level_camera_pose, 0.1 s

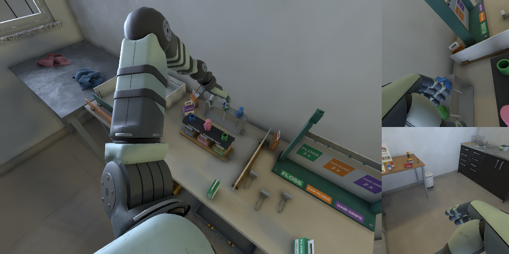R 549 191 -175, 68 73 12, -6 21 -97, 81, tips 13 -10 103, 18 89 104, 3 90 105, -11 90 102. L 120 514 543, 0 100 -1, -100 0 -7, 46, tips 13 -10 104, 17 -69 105, 3 -68 105, -10 -69 103. Base. Head 58 50. Camera 1515, 0 77 64, 100 0 0
R637548206568573512494521403081t500500500i500500500m500500500r500500500 L530628386500600499400500493046t500500500i500500500m500500500r500500500 B500500500 E500500

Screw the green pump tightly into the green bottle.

R637548206568573512494522403081 L534629390499600499410499457048t500501500i500499500m500499500r500499500
